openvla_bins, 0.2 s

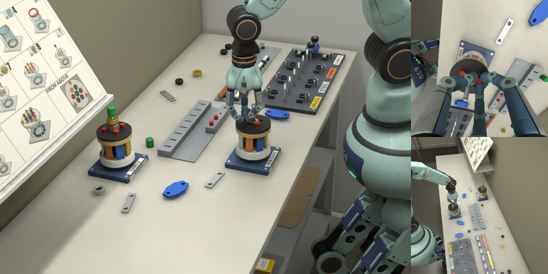R 100 -53 1665, 4 85 52, -83 -26 49, 7, tips 0 -12 146, 10 5 147, -10 6 146. Base. Camera 977, -4 -85 -52

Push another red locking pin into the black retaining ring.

128 132 130 128 128 128 0 128 128 128 128 129 128 128 128 128 128 128 128
